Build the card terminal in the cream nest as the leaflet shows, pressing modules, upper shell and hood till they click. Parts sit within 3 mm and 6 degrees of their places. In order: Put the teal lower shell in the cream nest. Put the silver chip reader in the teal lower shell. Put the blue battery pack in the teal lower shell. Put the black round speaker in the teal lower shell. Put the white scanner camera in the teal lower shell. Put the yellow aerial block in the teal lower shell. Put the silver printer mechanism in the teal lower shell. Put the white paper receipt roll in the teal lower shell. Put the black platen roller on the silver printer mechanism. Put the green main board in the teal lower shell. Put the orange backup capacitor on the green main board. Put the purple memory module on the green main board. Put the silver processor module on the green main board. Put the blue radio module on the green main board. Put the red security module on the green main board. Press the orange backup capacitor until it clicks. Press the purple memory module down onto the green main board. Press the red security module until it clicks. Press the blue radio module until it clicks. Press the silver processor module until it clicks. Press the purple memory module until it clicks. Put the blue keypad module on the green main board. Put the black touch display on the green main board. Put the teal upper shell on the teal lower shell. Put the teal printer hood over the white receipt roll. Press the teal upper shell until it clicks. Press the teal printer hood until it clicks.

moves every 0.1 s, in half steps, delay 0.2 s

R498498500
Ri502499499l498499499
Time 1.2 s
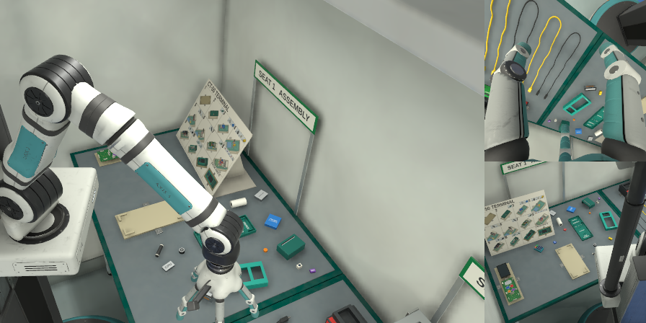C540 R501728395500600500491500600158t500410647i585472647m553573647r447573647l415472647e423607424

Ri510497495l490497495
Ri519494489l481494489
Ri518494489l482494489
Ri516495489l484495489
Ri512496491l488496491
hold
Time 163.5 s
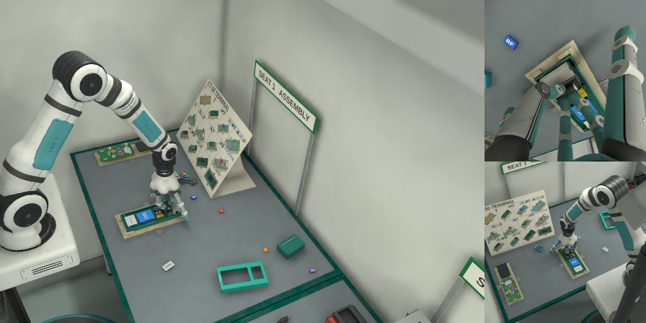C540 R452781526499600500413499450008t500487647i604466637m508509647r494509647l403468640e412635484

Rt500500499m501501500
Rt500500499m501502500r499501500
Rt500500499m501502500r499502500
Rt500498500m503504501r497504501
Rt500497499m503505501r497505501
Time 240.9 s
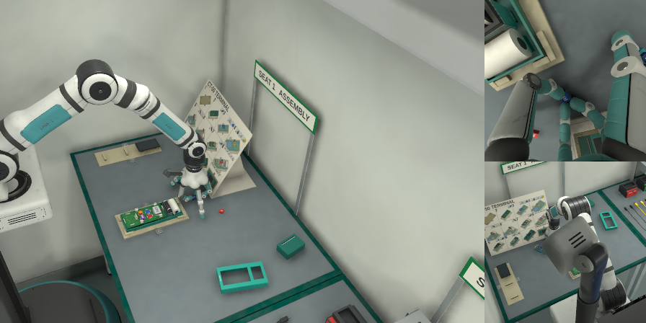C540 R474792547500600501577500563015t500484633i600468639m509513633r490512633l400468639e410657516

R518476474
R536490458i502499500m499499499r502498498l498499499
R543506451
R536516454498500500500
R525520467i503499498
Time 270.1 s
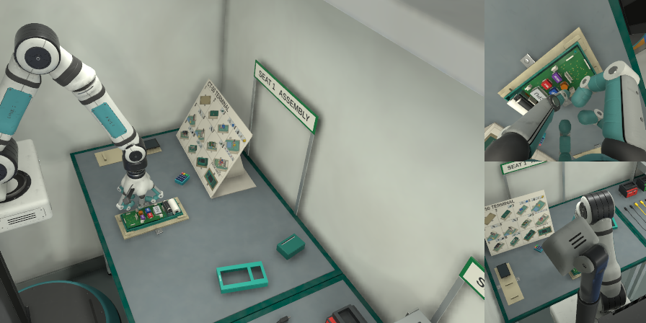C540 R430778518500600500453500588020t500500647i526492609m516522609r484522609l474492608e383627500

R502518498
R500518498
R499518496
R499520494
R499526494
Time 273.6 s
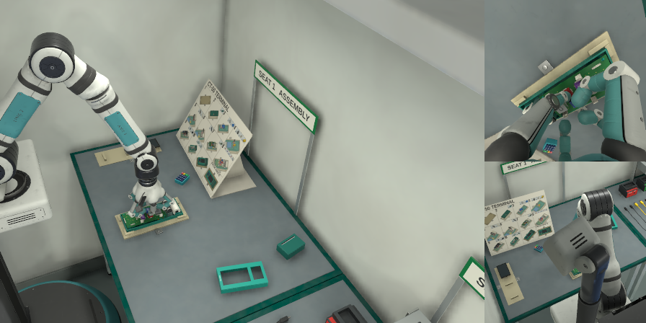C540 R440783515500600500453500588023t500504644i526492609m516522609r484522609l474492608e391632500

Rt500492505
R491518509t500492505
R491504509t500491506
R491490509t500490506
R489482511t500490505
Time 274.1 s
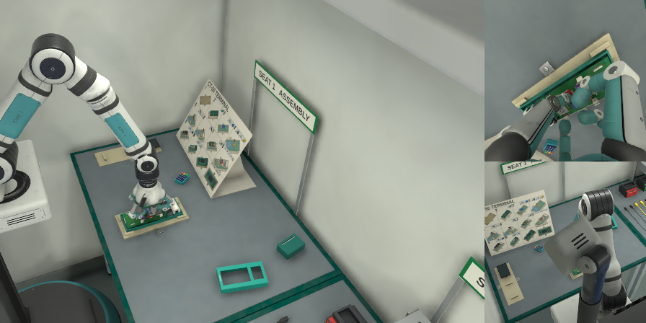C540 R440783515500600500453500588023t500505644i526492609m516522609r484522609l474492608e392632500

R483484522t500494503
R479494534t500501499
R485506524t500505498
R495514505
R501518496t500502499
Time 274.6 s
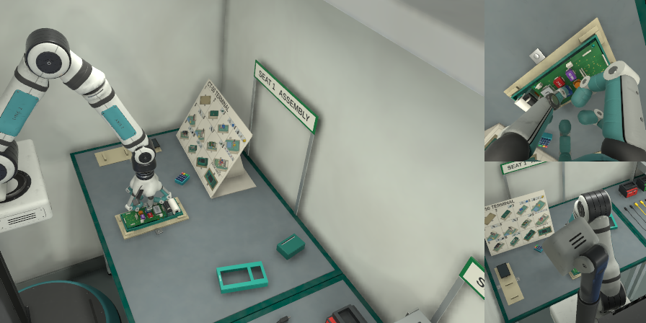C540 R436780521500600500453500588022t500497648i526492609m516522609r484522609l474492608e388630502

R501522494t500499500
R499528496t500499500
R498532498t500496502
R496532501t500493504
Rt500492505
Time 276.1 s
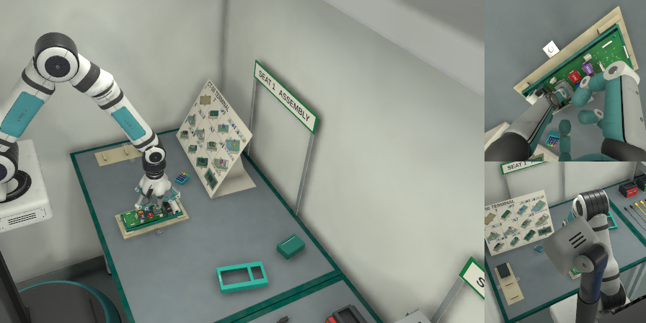C540 R444781522499600500453500588021t500498648i526492609m516522609r484522609l474492608e392633503

R498530498t500499500
R496534499
R494534503
Rt500493504
R491518509t500492505
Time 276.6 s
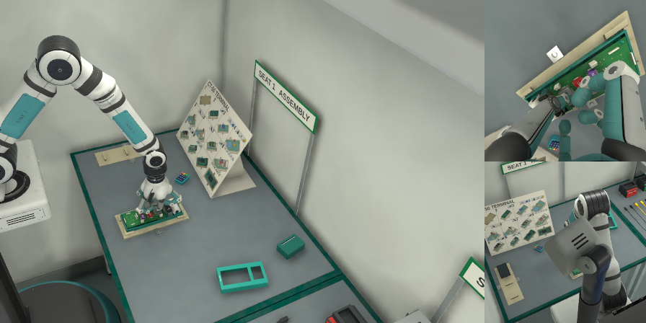C540 R445783520500600500453500588025t500507642i526492609m516522609r484522609l474492608e394635503

R491502511t500490506
R491484509t500491506
R493468507t500492505
R496462501t500497502
R496464497t500502499
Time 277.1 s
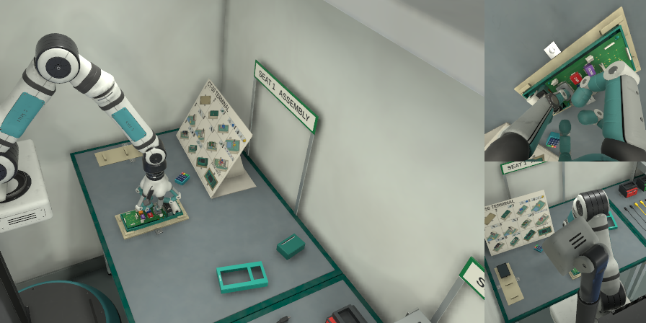C540 R444781522500600500453500588021t500498647i526492609m516522609r484522609l474492608e392634503

R498470498t500504498
R500476498
hold
R498496498
hold
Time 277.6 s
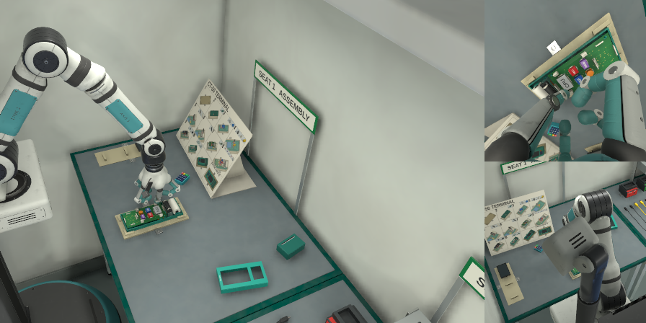C540 R444773522500600500453500588020t500500647i526492609m516522609r484522609l474492608e386629501

hold
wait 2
R482496484
R462494469
R449506461
R449524461
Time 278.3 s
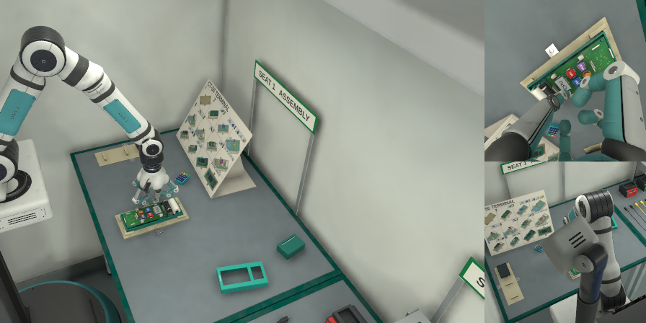C540 R441773520500600500453500588020t500500647i526492609m516522609r484522609l474492608e385628500

R469536474
R489538489
R498530498
R500522498
R501520496
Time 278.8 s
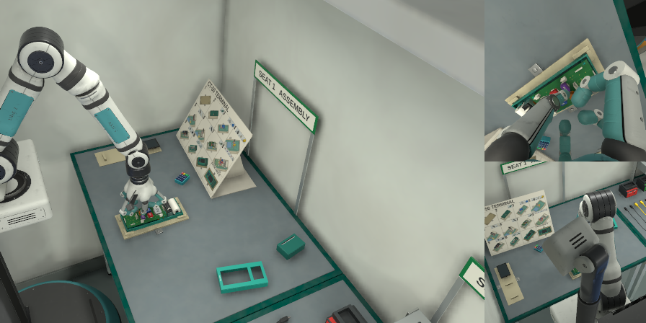C540 R433780513500600500453500588020t500500647i526492609m516522609r484522609l474492608e385628498

R499524494
R499532496
R496540499t500494503
R493540505t500492505
Rt500491505
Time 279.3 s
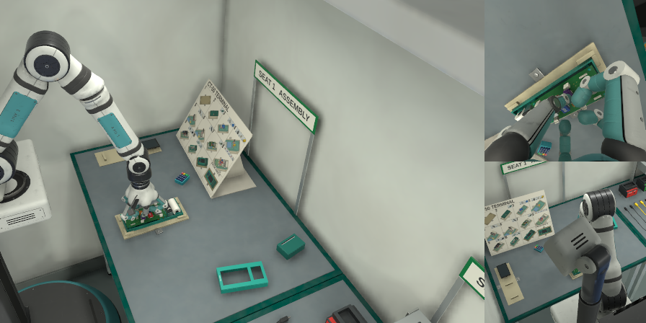C540 R434783512500600500453500588025t500507642i526492609m516522609r484522609l474492608e389630499

R491520509t500488508
R491494507t500484511
R494470503t500483512
R496458501t500483510
R498458500t500488506
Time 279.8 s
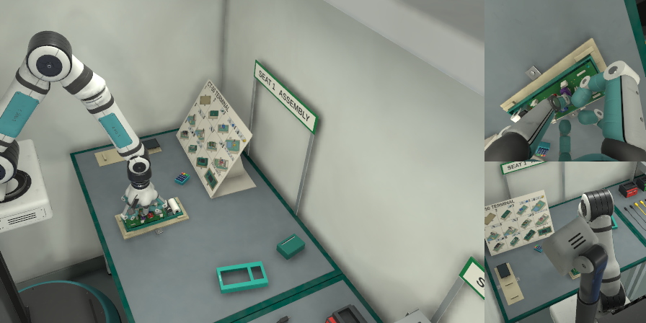C540 R433783514500600500453500588024t500506642i526492609m516522609r484522609l474492608e389631499

R498464500t500501500
R498472498t500505498
R498478498t500506497
R498486498t500503498
hold
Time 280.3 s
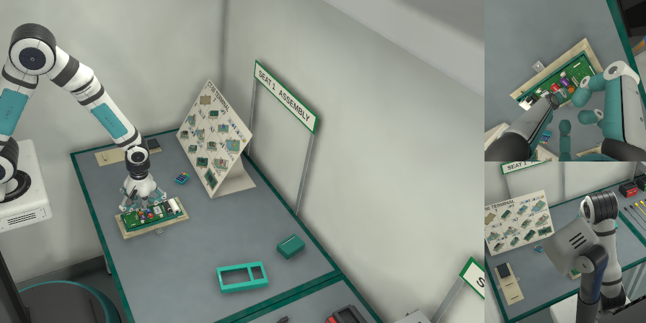C540 R433774514500600500453500588022t500498648i526492609m516522609r484522609l474492608e381626497

hold
hold
hold
R501512496
R501526494
R501532496
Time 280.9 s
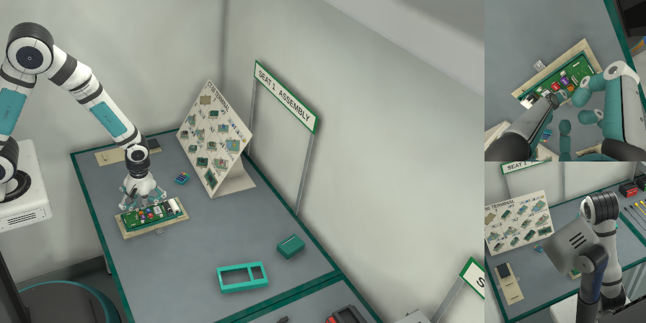C540 R433773514500600500453500588020t500500646i526492609m516522609r484522609l474492608e380625497

R498532498
R498526498
R498520498
R501522496
R501528494
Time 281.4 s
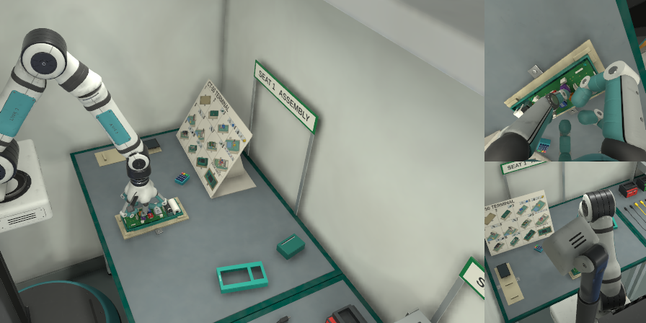C540 R434781513500600500453500588020t500500646i526492609m516522609r484522609l474492608e387629499

R499536496t500498501
R496544499t500496503
R496544503t500492506
Rt500487510
R493508505t500483514
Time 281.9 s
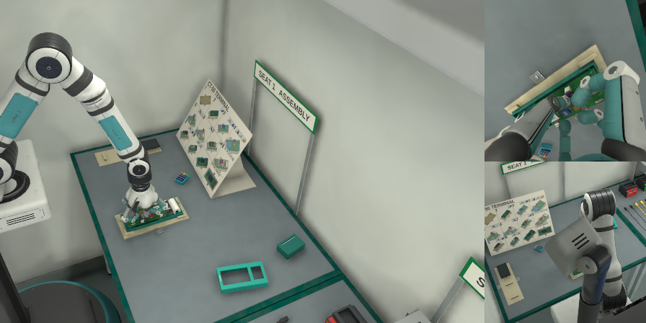C540 R435785511500600501453499588030t500515635i526492609m516522609r484522609l474492608e391631499

R494482501t500479517
R494464499t500479515
R496454499t500479512
R498456500t500481509
R498464500t500499500
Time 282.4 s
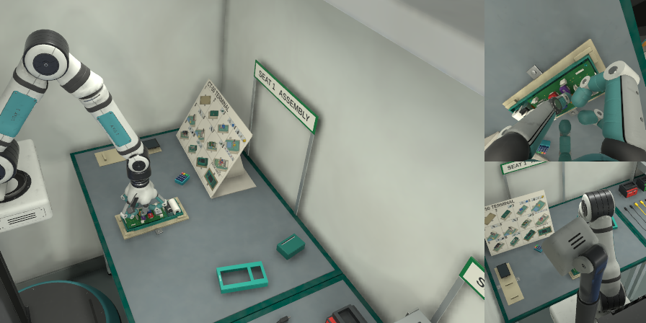C540 R434781513500600500453500588020t500501647i526492609m516522609r484522609l474492608e388630499

R498472500t500507497
R498478498t500508496
R498486498t500505497
hold
hold
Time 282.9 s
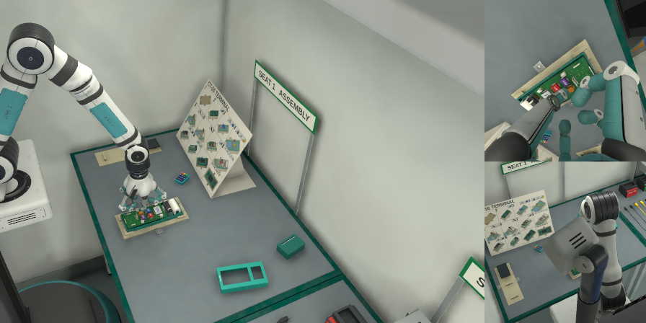C540 R433773513500600500453500588021t500498648i526492609m516522609r484522609l474492608e381625497

hold
hold
R498508498
R498516498
R500524498
R500528498
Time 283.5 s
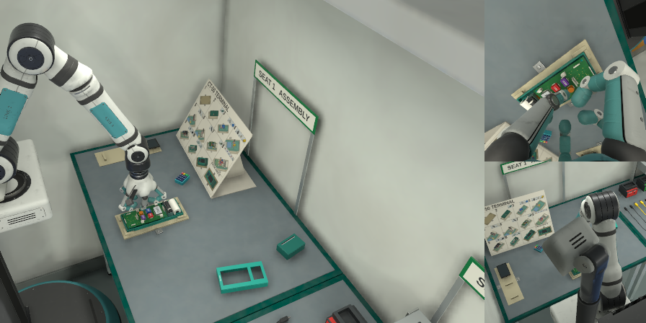C540 R433774513500600500453500588020t500500646i526492609m516522609r484522609l474492608e381625497

R498524498
R498518498
R498514498
R500514498
R501514496
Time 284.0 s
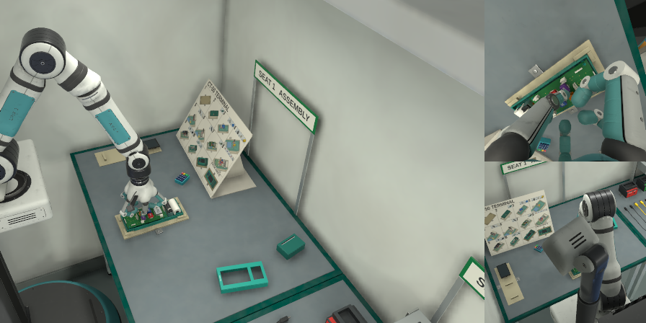C540 R433780513500600500453500588020t500500646i526492609m516522609r484522609l474492608e386628498

R501514494
R499518496
R498520498
hold
R496518501t500491506
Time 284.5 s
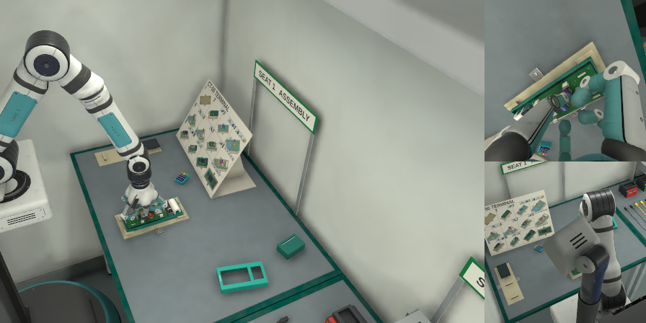C540 R434783512500600500453500588024t500505643i526492609m516522609r484522609l474492608e389630499

Rt500490507
Rt500488507
R496516503t500489507
R496510503t500485508
R496504503t500487507
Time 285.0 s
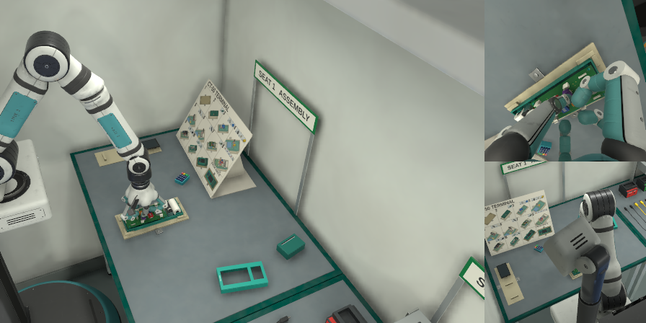C540 R434783512500600500453500588025t500507642i526492609m516522609r484522609l474492608e389630499

R496500503
R496496503t500488506
R496492499496500497500t500487506
R498490498493500495500t500489505
R496492499483500492500
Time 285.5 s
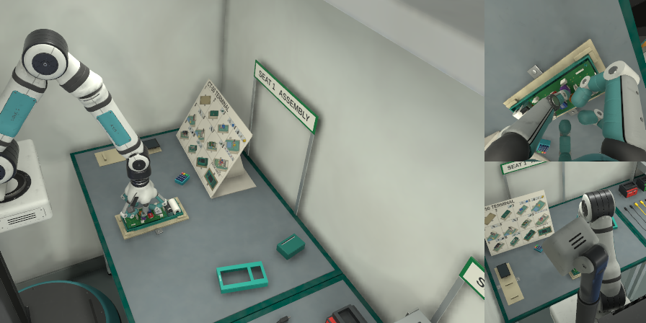C540 R434781513500600500453500588021t500499647i526492609m516522609r484522609l474492608e387629499

R496494501475500489500t500503499
R496496503472500486500t500508496
R498500502470500484500t500509496
R498502502472500484500t500506497
R498502502476500485500
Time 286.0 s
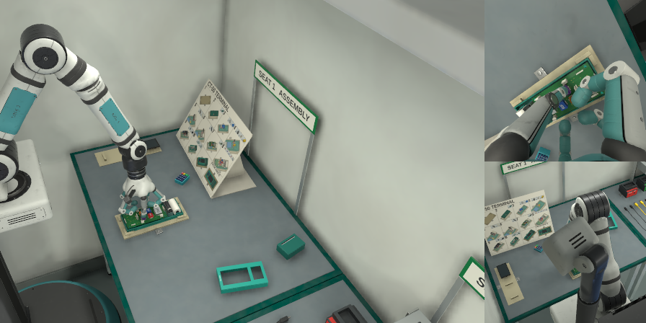C540 R433780513510597480454522586023t500496649i526492609m516522609r484522609l474492608e384629504

R500500500483500490500
R500500498491500495500
hold
hold
hold
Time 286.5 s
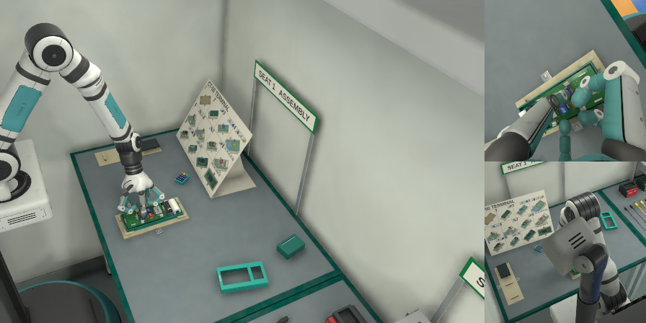C540 R433781513519591464457541580020t500500647i526492609m516522609r484522609l474492608e384631512

hold
R498500498
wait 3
R498502498
R498506498
R498508498
R498508498
R500510498
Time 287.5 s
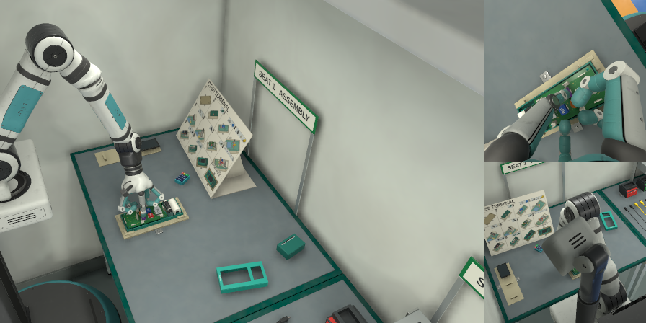C540 R433781513519591464457541581020t500500647i526492609m516522609r484522609l474492608e385632513

R500516498
R498522498
R498528498
R501530496
R501534496
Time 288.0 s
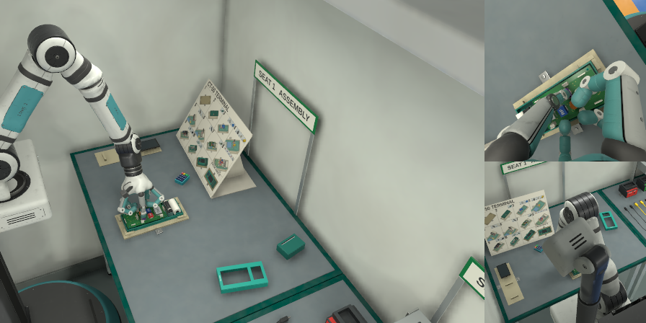C540 R433782513520591464457541580020t500499647i526492609m516522609r484522609l474492608e386633514

Rt500502499
hold
hold
R501522494
R501512494t500503498
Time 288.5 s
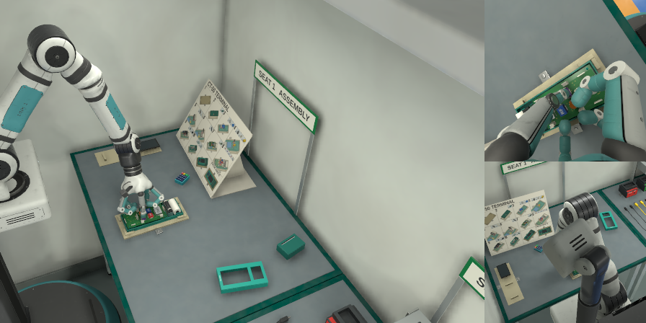C540 R433782513520591463457542580021t500499647i526492609m516522609r484522609l474492608e386633514

R501500494
R501488496
R500474498506500503500
R499462496511500506500t500499501
R499470494517502508500
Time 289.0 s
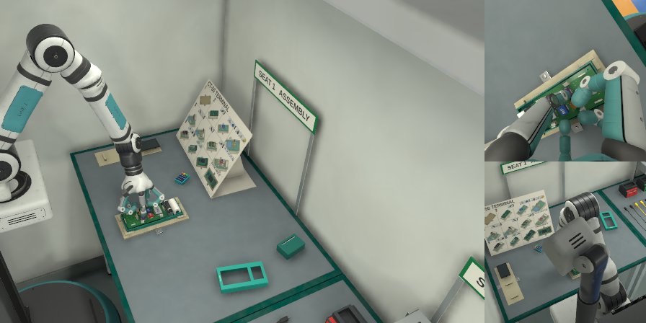C540 R433781513519591464457541580021t500501645i526492609m516522609r484522609l474492608e385632513

R499482496523502511500
R501488496524500513500
R501488496524498513500
R501490496524500513500
R501490496524500513500
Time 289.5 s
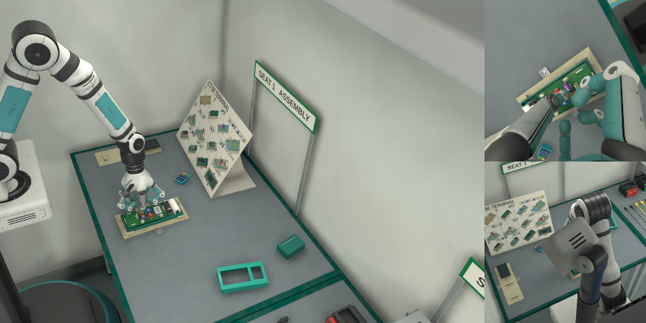C540 R433775513509598482454521586020t500500646i526492609m516522609r484522609l474492608e380626504

R501490496521500511500
R500492498515500506500
R498498498508500503500
R498500498
hold
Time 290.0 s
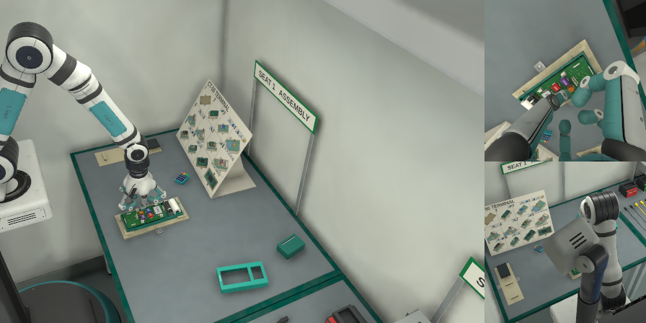C540 R433773513500600500453501589020t500500646i526492609m516522609r484522609l474492608e380625497

hold
Rt500499500l500500501
Rt500487505i506498513m502503511r498503511l494498513
Rt500457511i531490533m512516531r488516531l469490533
Rt500434506i565479530m527537537r473538537l438480532
Rt500427495i575476509m533545525r468545525l428477511
Ri557481489m523532509r477533509l444482491
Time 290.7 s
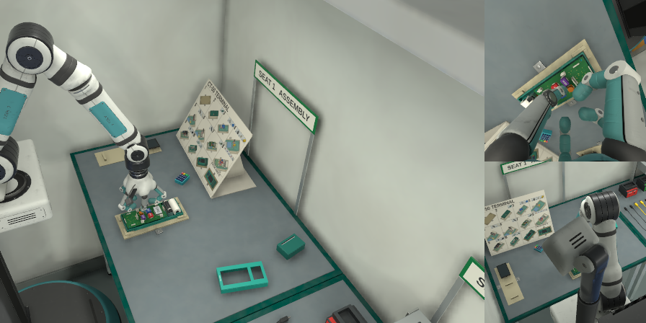C540 R433773513500600500453500588036t500484653i533489624m519526622r481525622l467489624e380625497

Rt500474491i529491486m513518499r487518499l469490484
Rt500491496
Ri504499496l494498495
Rt500504500m499499500r501499500
Rt500509500m497495500r503495500
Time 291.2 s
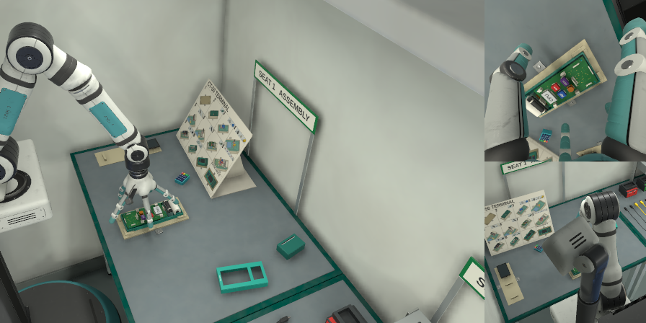C540 R433773513500600500453500588158t500411647i611464630m552571647r448571647l390464631e380625497

R498498498502504500500t500511500m495493500r505493500
Rt500511500m494492500r506492500
R498500498500504500500t500508500m494492500r506492500
R500500498500506500500t500506500m494491500r506492500
R500500500500508500500t500504500m494491500r506491500
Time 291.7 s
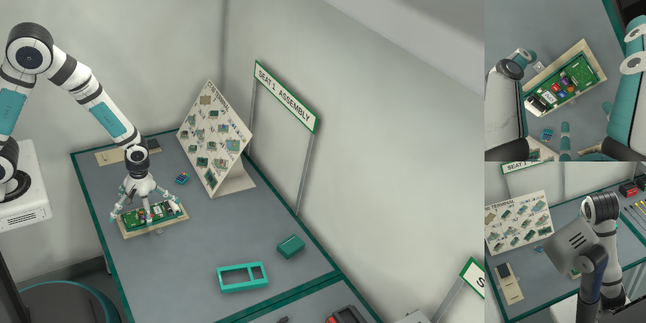C540 R433773513500600500455500589142t500422647i612464629m547565647r453565647l387463629e380625497

R498500498500510500500t500505500m494491500r506491500
R498500498500510498500t500506500m494492500r506491500
R498500498500512498500t500507500m493491500r507491500
R498500498500512500500t500508500m493491500r507491500
R498502498502512500500t500508500m493491500r507491500
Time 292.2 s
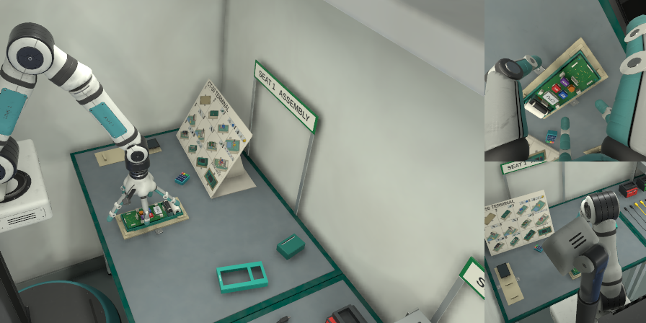C540 R433773513500600500462500593115t500431647i612464629m538552647r462552647l387463629e380625497

R500502498502512500500t500508500m493491500r507491500
R500500498500514500500t500508500m493491498r507491498
R500500498500514500500t500508500m493491494r507490494
R498500498500512498500t500509499m493491490r507490490
R498500498500512498500t500510499m494491488r506491488
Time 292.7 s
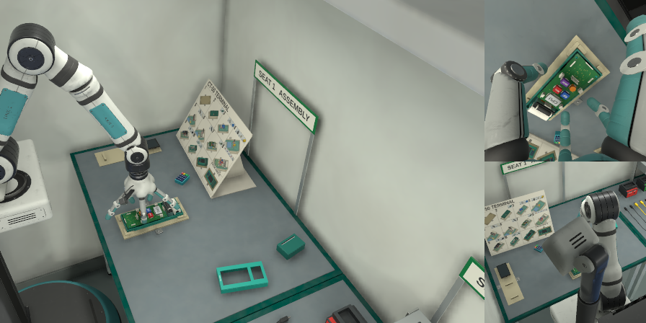C540 R433774513500600501474499597085t500444647i612464629m528538647r472538647l387463629e381625497

R498500498500514500500t500511495m494491491r506492491
R498500498500514500500t500511492m494492495r506492495
R500500498502514500500t500511489m494491498r506492498
R500500500502514498500t500510491m494491500r506491500
R498502498500512498500t500510494m494492500r504494500
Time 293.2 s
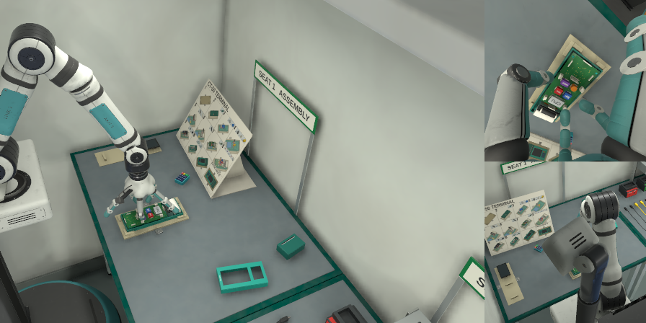C540 R433774513501600500485500599054t500458644i612464629m518525633r482525633l387463629e381625497

R498502498500512500500t500509497m497496500r503496500
R498500498500514500500t500507499m498497500r503497500
R500500498500514500500t500505500
R498500498500512500500t500505500m499499500
R498500498500512500500t500505500
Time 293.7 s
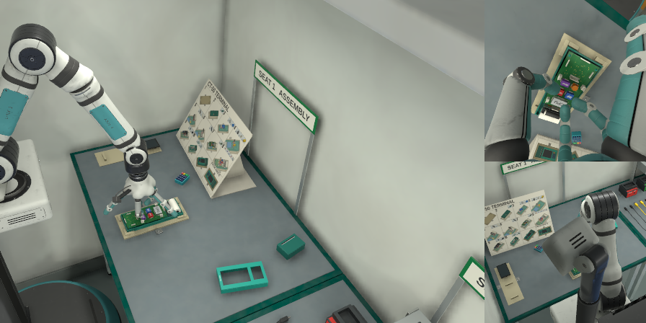C540 R434775513502600501499499600026t500475633i612464629m511515633r489515633l387463629e381626497

R498500498500512498500t500505500
R498502498500514498500t500501499m499498499r501498499
R498500498500514500500t500504497i499500502m497496497r503495497l503501503
R500500500502512500500t500501499i501500500m499499499r500499499l501500500
R500500500502512498500t500501501m501501500r499501500
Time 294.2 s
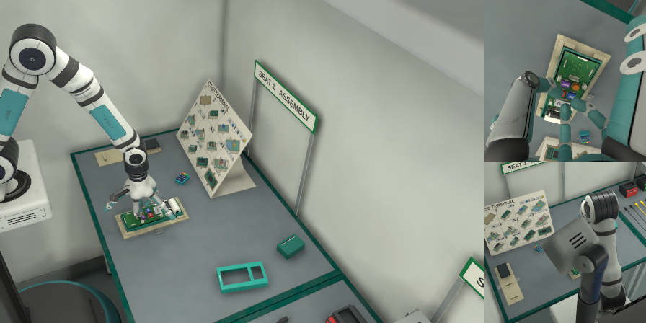C540 R433775513502600501512499599019t500481632i612464629m510514633r490514633l387463629e382626497

R498500498500514498500t500500502l499500499
R498500498500514500500i499500500l496499496
R500500498500512500500m500501501l496499496
R500500498500512500500
R498502498500512500500l496499496
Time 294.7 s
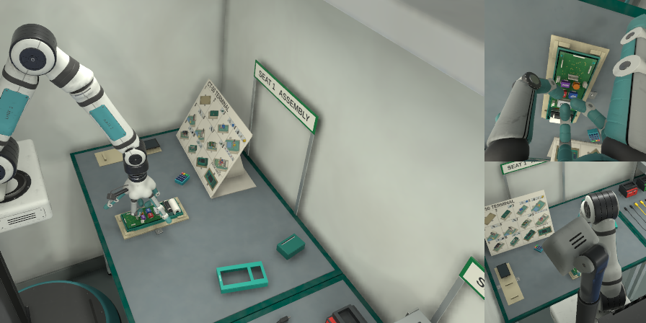C540 R434776513503600501524498597017t500483633i613464629m510513632r490513632l390464632e382626497

R498502498500512500500i502499498l496499496
R498500498500512498500i502499498
R498500498500512498500
R498500498500512500500i504499496
R500500498500512500500
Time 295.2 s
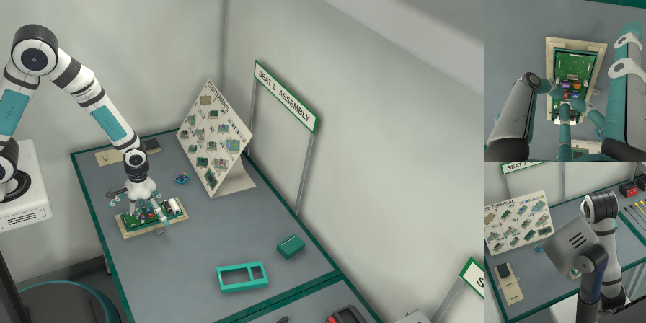C540 R434777513503600501535498593017t500483633i608465633m510514633r490513632l390464632e382626497

R500500498500512500500i503499498
R498500498500512500500
R498500498500514498500i504499496
R498502498500522498500i503499497
R500504498500530498500
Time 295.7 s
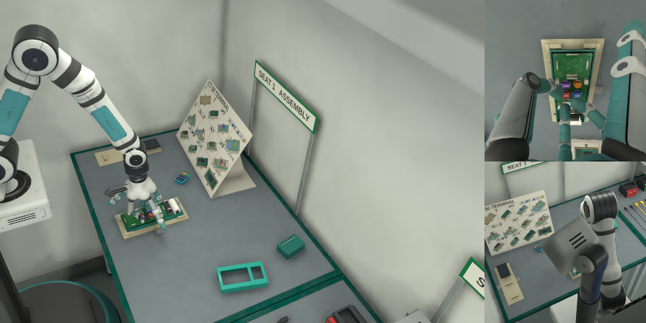C540 R434777513503600500546499589017t500483633i610464632m510514633r490513632l390464632e383626498

R500506498500534498500
R500506498500534498500
R498508498500530500500
R500512498500524500500
R500516498500516498500
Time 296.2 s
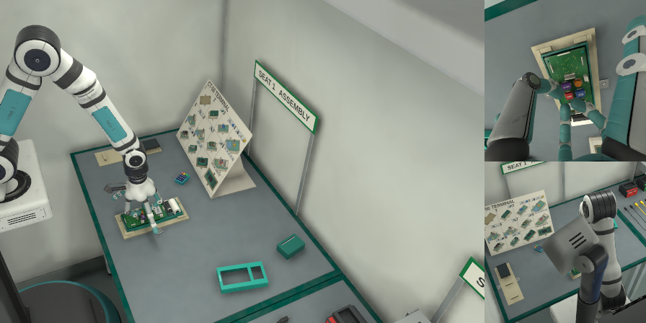C540 R434779513505600499569497573017t500483633i613464629m510514633r490513632l390464632e384627498

R498516498500510498500
hold
R498502498
hold
hold
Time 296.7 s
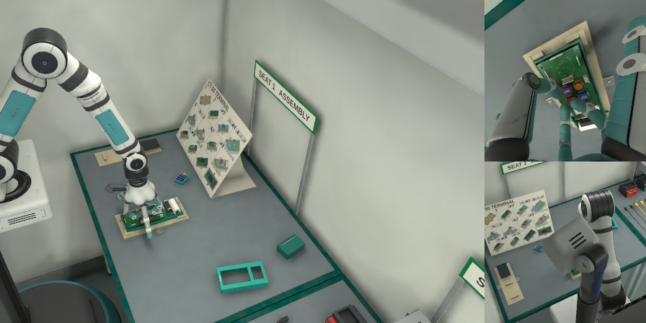C540 R434782513505600498578497562017t500483633i613464629m510514633r490513632l390464632e387629500

R500502498
R500508498500502502500
R500508498
R498504498
R498506498
